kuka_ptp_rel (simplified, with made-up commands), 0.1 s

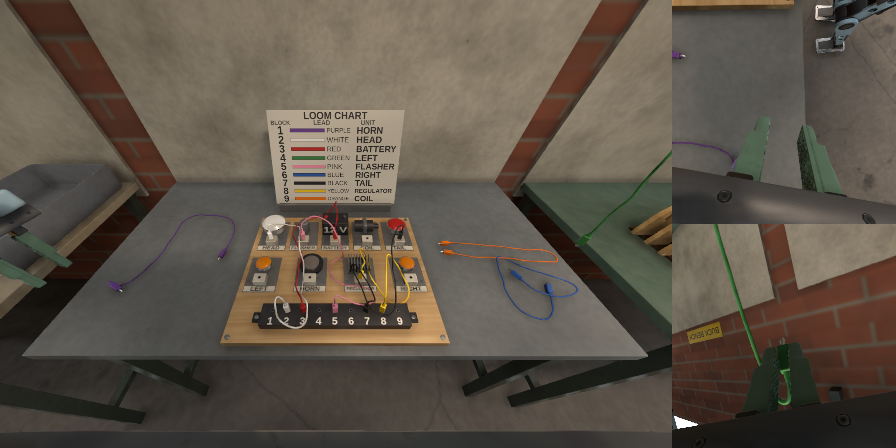R joints 161 45 -72 74 49 -100 36, 516 -456 750, 82 -48 -31, 51 86 0, 11. L joints 133 87 -98 102 111 -99 94, 389 469 233, -6 -29 -96, -97 26 -1, 28. Torso joints 430. Base. Head 0 45. Camera 183 0 543, 71 0 -70, 0 -100 0

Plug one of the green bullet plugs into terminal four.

R: GRIP(0.0)
